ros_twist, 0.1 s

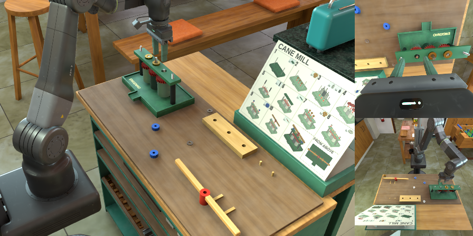R 588 199 238, 0 0 -100, 0 100 0, 50. Base. Camera -90 -961 1019, 43 65 -63, 84 -54 1

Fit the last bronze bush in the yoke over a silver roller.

twist: {linear: {x: -0.067, y: -0.224, z: -0.012}, angular: {x: 0.00, y: 0.00, z: 0.00}}
gripper: {position: 0.050}
cmd_vel: {linear: {x: 0.000, y: 0.000}, angular: {z: 0.00}}
